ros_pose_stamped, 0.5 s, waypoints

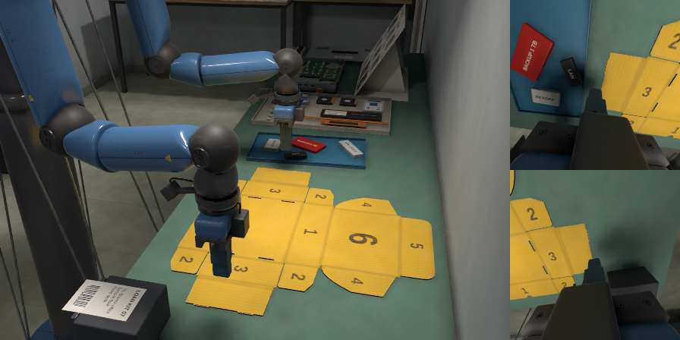R 461 -321 109, 0 0 -100, 1 -100 0, 0. L 451 255 69, 0 0 -100, 1 -100 0, 0. Base. Camera 697 -961 657, -23 85 -47, 97 25 -2
right_pose: {position: {x: 0.4607, y: -0.3210, z: 0.1086}, orientation: {x: -1.000, y: -0.003, z: 0.000, w: 0.001}}
right_gripper: {position: 0.0000}
left_pose: {position: {x: 0.4514, y: 0.2552, z: 0.0687}, orientation: {x: -1.000, y: -0.004, z: 0.002, w: 0.002}}
left_gripper: {position: 0.0000}
base: {forward: 0.0000, left: 0.0000, turn_left: 0.000}

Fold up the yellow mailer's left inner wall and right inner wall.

right_pose: {position: {x: 0.4568, y: -0.3268, z: 0.0150}, orientation: {x: -1.000, y: -0.003, z: 0.001, w: -0.001}}
left_pose: {position: {x: 0.4513, y: 0.2550, z: 0.0152}, orientation: {x: -1.000, y: -0.004, z: 0.000, w: 0.002}}
left_gripper: {position: 0.0004}
base: {forward: -0.0001, left: -0.0001, turn_left: 0.000}
